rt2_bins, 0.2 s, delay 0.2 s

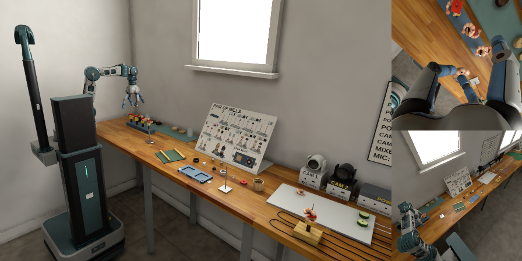R 4 -514 1100, 4 -3 -100, -99 -12 -4, 11, tips 0 -15 157, 102 0 154, 0 15 157, -102 0 153. Base. Camera -1671 540 1558, 65 -69 -33, -72 -69 2

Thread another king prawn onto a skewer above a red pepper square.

0 128 128 128 128 128 128 255 128 128 128 128 128 128 128 128 128 128 128 128 159 128 128
